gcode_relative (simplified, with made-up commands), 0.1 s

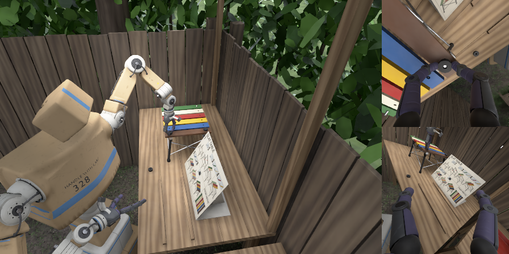R 274 2 292, 23 95 -22, 91 -13 39, 126, tips 0 -74 146, 0 74 147. L 206 561 236, 1 1 -100, -19 -98 -1, 24, tips 0 20 146, 0 -21 147. Base. Camera 725 -500 1151, -27 75 -60, 94 34 1

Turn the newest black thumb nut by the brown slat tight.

T2 G91 G1 X0.3 Y0.2 Z0.4 A0.0 B0.0 C0.0 S9.2
